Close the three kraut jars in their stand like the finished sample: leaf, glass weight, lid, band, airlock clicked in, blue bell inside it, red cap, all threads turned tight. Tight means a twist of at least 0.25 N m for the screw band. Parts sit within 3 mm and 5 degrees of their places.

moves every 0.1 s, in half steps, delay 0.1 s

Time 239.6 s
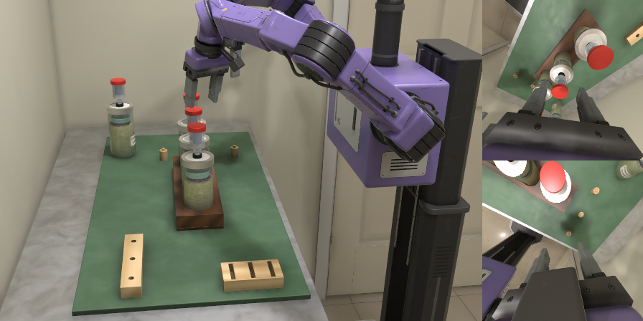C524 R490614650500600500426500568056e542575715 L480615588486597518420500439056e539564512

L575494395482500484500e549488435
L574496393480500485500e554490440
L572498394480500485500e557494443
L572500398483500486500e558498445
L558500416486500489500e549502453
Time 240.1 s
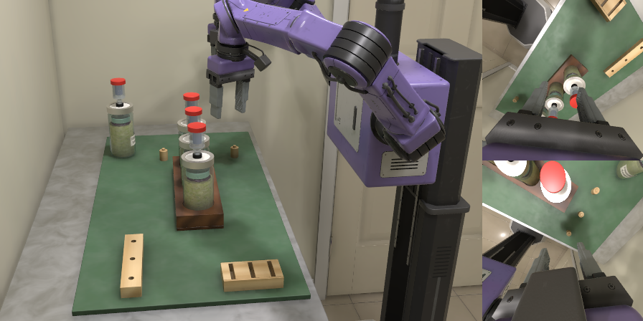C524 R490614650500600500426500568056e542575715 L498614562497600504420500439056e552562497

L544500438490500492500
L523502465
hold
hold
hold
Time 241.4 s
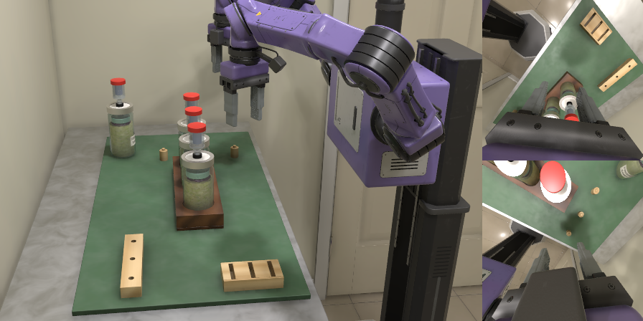C524 R490614650500600500426500568056e542575715 L502614556500600500420500439056e557563492

done
